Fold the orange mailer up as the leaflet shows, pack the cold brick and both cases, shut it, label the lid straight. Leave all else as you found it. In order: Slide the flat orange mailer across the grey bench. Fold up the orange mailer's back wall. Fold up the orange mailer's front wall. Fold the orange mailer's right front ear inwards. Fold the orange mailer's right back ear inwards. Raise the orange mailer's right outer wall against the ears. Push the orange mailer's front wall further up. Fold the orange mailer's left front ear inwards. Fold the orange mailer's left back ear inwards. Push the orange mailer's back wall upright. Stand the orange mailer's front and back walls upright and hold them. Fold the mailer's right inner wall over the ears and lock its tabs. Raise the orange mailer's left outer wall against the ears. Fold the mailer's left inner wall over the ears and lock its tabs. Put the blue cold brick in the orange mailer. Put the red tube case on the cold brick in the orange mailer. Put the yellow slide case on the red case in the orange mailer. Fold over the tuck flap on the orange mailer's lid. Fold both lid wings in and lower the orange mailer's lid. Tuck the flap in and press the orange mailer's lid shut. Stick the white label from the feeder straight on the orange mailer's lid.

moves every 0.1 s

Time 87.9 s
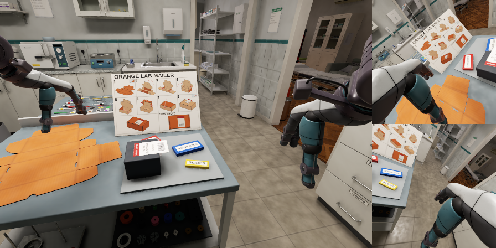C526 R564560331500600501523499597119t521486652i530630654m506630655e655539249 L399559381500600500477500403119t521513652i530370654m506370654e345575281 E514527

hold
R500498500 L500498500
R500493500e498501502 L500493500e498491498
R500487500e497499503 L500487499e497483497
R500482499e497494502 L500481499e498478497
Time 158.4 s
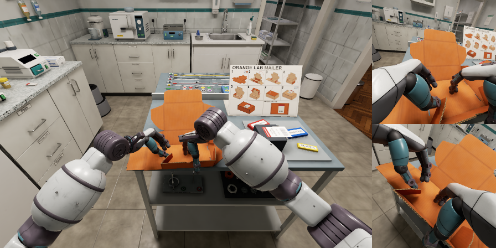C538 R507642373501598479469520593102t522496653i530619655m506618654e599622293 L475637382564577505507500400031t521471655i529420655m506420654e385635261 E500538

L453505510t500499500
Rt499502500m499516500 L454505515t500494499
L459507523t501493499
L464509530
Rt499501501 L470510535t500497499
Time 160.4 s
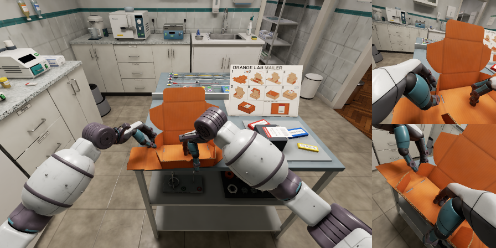C538 R507642373501598479469520593095t522500654i530615655m506616653e600622293 L463638393564577505508500400024t521464653i530420655m506420654e380629265 E500538

Rt500498500i500504500m500503502 L524495497
L523497501i500501499
Rm500503501 L521500505
L518502507
L516505509
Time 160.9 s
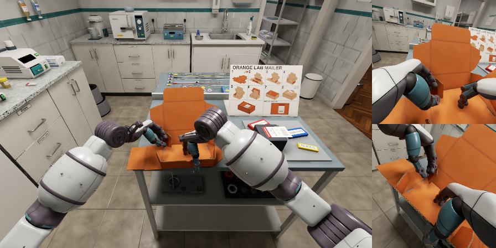C538 R507642373501598479469520593100t522497654i530618655m506617653e600622293 L474636394564576505508500400023t521464653i530422654m506420654e387631269 E500538

Rt500502500i500496500m500497502 L515506509
L509504506
L500502502i500498501
L481502491
L463503481
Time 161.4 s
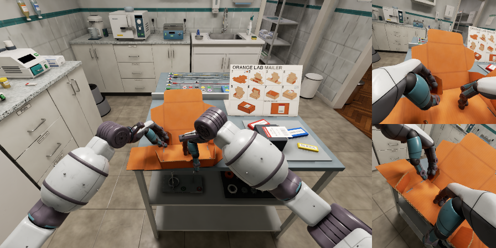C538 R507642373501598479468520593096t522499654i530615655m506616653e599622293 L474638394564577505507500400023t521464653i530420655m506420654e388632269 E500538

Rm499499501 L454503477
L454502478
L458499481
L463499484
L477499490
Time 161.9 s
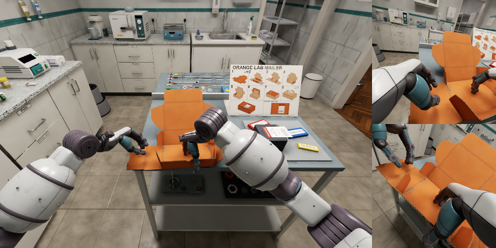C538 R507642373501598479468520593096t522499654i530615655m506616653e600622293 L450638383564577505508500400023t521464653i530420655m506420654e371627254 E500538

L492501497
hold
Ri500501500
Ri500499500
hold
Ri500499500 Lt500502501i500496500m500499500
Lt500520503i500475500m500486501
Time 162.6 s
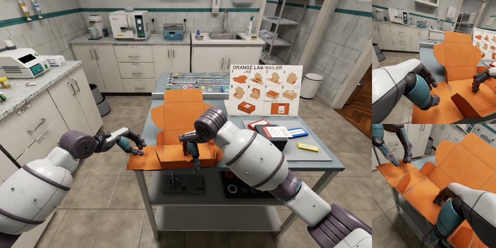C538 R507642373501598479468520593096t522499654i530614655m506616653e600622293 L450637382564576505507500400025t521465653i530419655m506420654e369626252 E500538

Lt498547498i500446491m499458497
Lt499562486i500434479m500437486
Lt499557477m500440478
Lt498534481
Lt502515488i500489492m500484490
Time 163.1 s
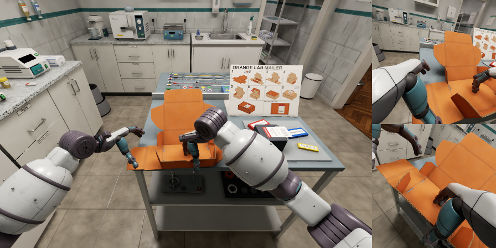C538 R507642373501598479468520593096t522499654i530614655m506616653e600622293 L450637382564576505507500400119t519539637i530347635m505346636e369626252 E500538

Lt503505495m500494495
Lt502502497
Lt500501498
hold
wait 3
L507508507500506495500
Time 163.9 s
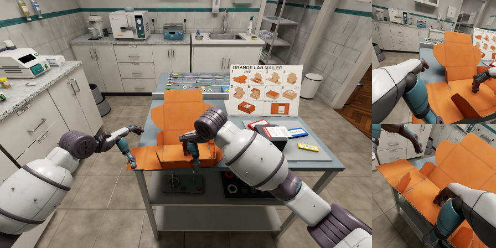C538 R507642373501598479468520593096t522499654i530614655m506616653e600622293 L450637382564576505507500400119t521545630i530340630m505340631e369626252 E500538

L514515514501512490500
Rt500498500i500505500m500502502 L518519518501514488500
Rt500501500i500501500m500498502 L518519517501514488500
Ri500499500 L519516515501512488500
Rm500498501 L520513512500510489500
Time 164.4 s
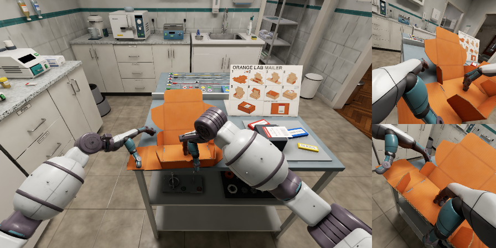C538 R507642373501598479468520593096t522499654i530615655m506616653e600622293 L459645389578562489484503401119t521545630i530340630m505340631e379630262 E500538

L523509509500506491500
L524506505500504493500
L523504502500502493500
L521503498500501494500
L517504490501498494500
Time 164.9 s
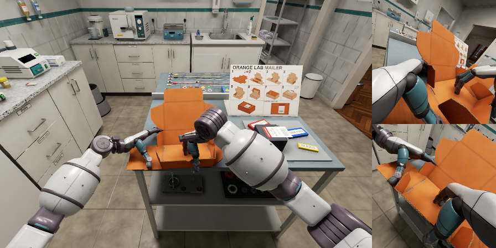C538 R507642373501598479468520593095t522499654i530615655m506616653e600622293 L471648390585551483477506403119t521545630i530340630m505340631e390635266 E500538

L512504482502496494500
L509505477503495495500
L508504477503495495500
L510504483502493496500
L512504489500491497500
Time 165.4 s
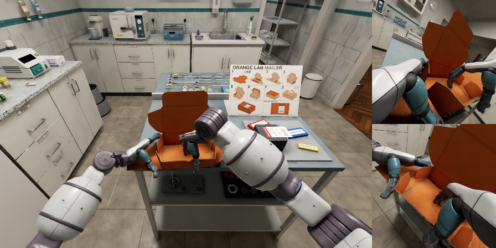C538 R507642373501598479468520593095t522499654i530614655m506616653e600622293 L476649381590543494488512401119t521545630i530339629m505340631e392643251 E500538

L513502494500489498500i500502502
L514501497499488498500
L515501499499487499500i500504503
L514501500499488499500
L510501499499493500500i501505504e511508491
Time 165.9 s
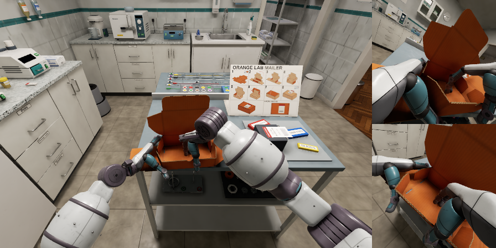C538 R507642373501598479469520593093t522499654i530613655m505613653e600622293 L482649380590540514510511401119t520545629i530339629m505340631e397649241 E500538

Rt500498500i500506500m501506502 L506501501
Ri500507499 Lt502499500i500504503
Ri501508499m501508501 L503502502500500500500t503499501
Rt500499500i501507499m501510501
Rm502511501 Lt503499501
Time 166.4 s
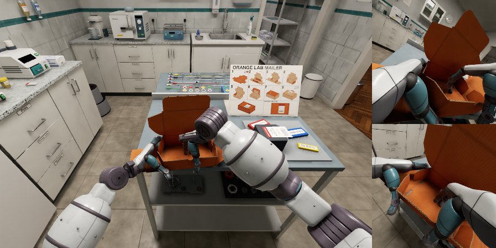C538 R507642373501598479469520593099t521497654i530619655m505613654e600622293 L483648380590540516513511401119t520545629i530340630m505340631e398649240 E500538

Rm502512501 Li500502501m500502502
Rm502513502 L503500502498499500500t501499501i500501501m500505506
Rm502514502 L503498503m500508508
Ri500501500m503515501 L502497503498498501500m500510509
Ri500498500m503516501 L501497503497498501500i501501501m500511509
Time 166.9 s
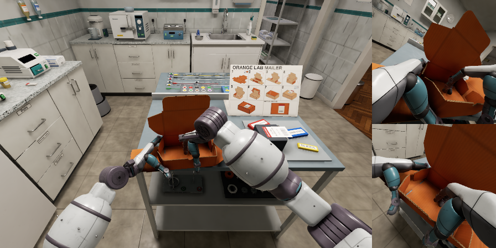C538 R507642373501598479470520593101t521497654i530622654m505614654e600622293 L483647380590540516514509401119t519545630i529340630m505348640e398649240 E500538

Rm503517500 L501497503497498500500m500511508
Ri500498500m503518500 L501497504498498500500t502497502i501503502m500500499
Rm502519500 L501498503t502495504i500504502m501499497
Lt502494505
Rm502519500 L501500502499499501500t502497503i500501501
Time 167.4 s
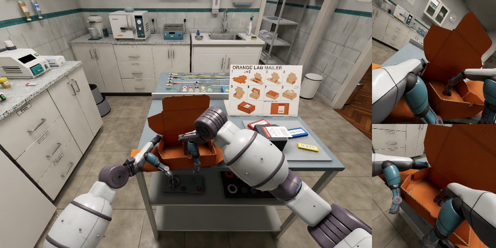C538 R507642373501598479470520593101t521497654i530620654m506616654e600622293 L483646381590540517516507402119t519542632i529343632m506350641e400650240 E500538

Rm503520499 Lt502498501m500502500
Lt502499500
Rm502519499 Li501502501
Rm502518500
Rm502516500
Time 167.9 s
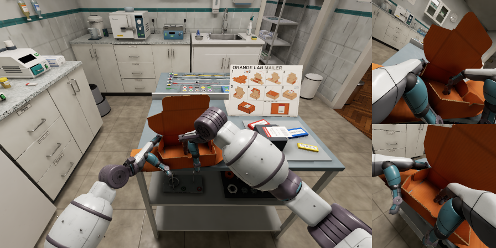C538 R507642373501598480470520593104t521497654i530620654m506623654e600622293 L483646381590540518516507402119t519543631i529342631m506350641e400650240 E500538

R500509499i500497500m500505501
R500501500t500504500i500494500m500495501e500495505
R500490500t500508500i500491501m500489501
R503478500496497501500t500510499i500490500m500488500
R506468500498494501500t500510500i500489500m500490500
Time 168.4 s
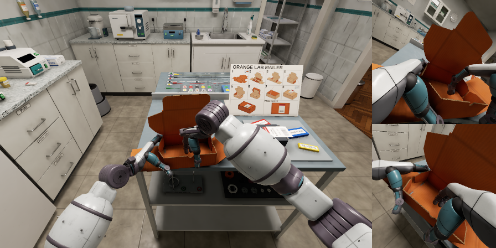C538 R508635372501597477467522592083t522506653i530608655m506612655e600619295 L483646380590541518517507402119t521543631i530342632m506350641e401650239 E500538

R509464498499491501500t500504500i500497500m500491500 Lt499499501i500502502m500502502
R512463497500489502500t500504500i500497500m500495500
R517470492504488501500t500503500i500498500m500495500 L500501499500501500500
R523479484509486500500t500503500 L500501498500503500500t499497502i501502502m500504502
R531490473514484500500t500504500i500497500 L500501496500503500500i501503502
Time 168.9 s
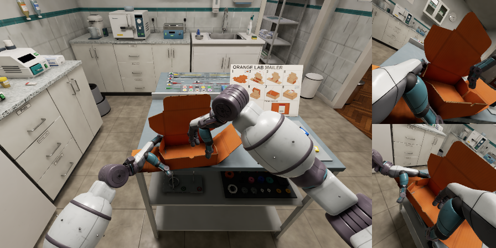C538 R517620368505599487447514584071t522512653i530603655m506604655e610613295 L483646380590541516514507401119t519541632i531344634m506352643e400650240 E500538

R536498466519482500500t499500500i500499500 L500501495499503500500t500496503i500503503
R540505461521482500500t500502500i500498500m500498500 L500501494499504500500t500496502i500503502m500504501
R540506461522482499500t499500500i500501500m500499500 L500500495500504500500t500496503i500503502m500504502
R539507463522481498500 L499500495500504500500t500496503i500503502m500504502
R538508467521481497500 L499500496500504500500t502495504i499503502
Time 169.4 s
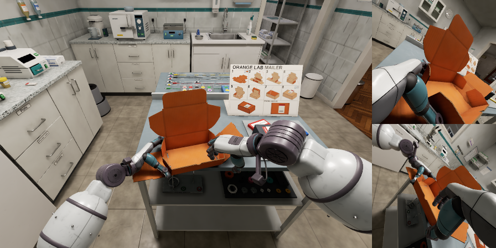C538 R537622350505596529422486560068t521514653i530603655m506602655e641609263 L482646377591541510508506400119t520536636i530349637m506357645e395647240 E500538

R536509473519481495500 L499500496500504500500t502494504i499504503m500502501
R535509479518481492500 L500501495500504500500t501494503i499504502m500502501
R533509485518481489500 L499501496500504500500t501495503i500503502
R532510489517481487500t501500500 L499501496500504500500t500496503i500503502m500502501
R529511492515483488500 Lt500497503
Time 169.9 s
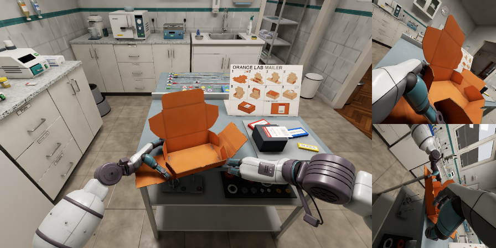C538 R555625343506580560404488524069t521514653i530603655m506602655e664584236 L482646374591541503501507400119t522527644i529354640m506360646e391645242 E500538

R518507496509490493500 Lt500496502i500503502m500503501
Lt500493504i500506504m500505503
Lt500491505i500507505m500506504
R500500500500500500500 Lt500491503i500507504m500506503
R500500500 Lt500491503i500507504m500506503
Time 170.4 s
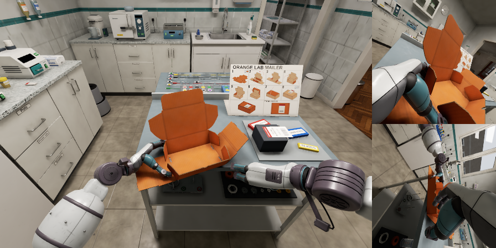C538 R558626342505576565402491518069t522514653i530603655m506602655e667576232 L482646374591541503501506400119t521516648i529362646m506368651e391645241 E500538

R503501499501498499500 L500500499t500492501i500506503m500505502
R508503497504496496500 L500501499t500493501i500506503m500504502
R515507496507493494500 L499502499t500494501i500506503m500504502
R520514496508492493500 Lt500493502i500508504m500505502
R522520499506494493500 Lt500493503i500507504m500504502
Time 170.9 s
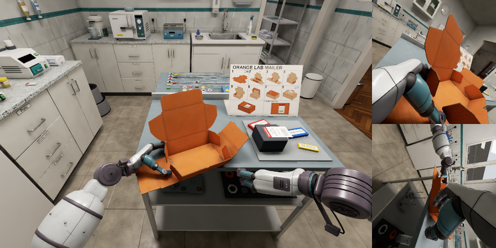C538 R564630341505569573400499508069t522514653i530603655m506602655e670568229 L482646374591540503501506400111t521505651i529372651m506375654e391645241 E500538

R520525501503497495500 Li500505503m500505502
R515523502501500497500 Lt500491504i500508504m500500501
R508513501 Lt500499502i501503503m500497500
Lt500506499i501500500m500502499
Lt500510498m500500499
